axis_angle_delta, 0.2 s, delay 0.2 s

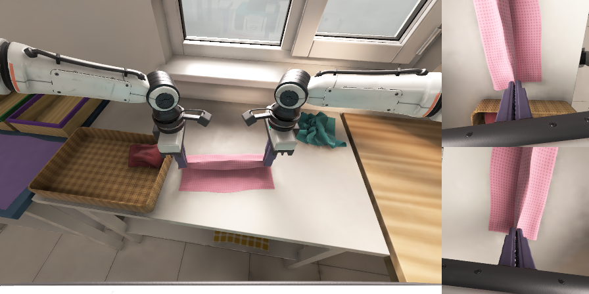R 466 -145 816, 0 0 -100, 100 3 0, 3. L 460 118 816, 0 0 -100, -100 -2 0, 3. Base. Head 0 52. Camera 145 0 1297, 61 0 -79, 0 -100 0

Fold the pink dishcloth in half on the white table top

right position: -3.2 -0.3 -3.4; rotation: 0.03 0.98 -0.17 0.9; gripper: 0.5
left position: -3.1 -0.2 -3.4; rotation: 0.09 0.99 -0.14 1.0; gripper: 0.3
base: 0.0 0.0 0.0
head: -0.1 0.0
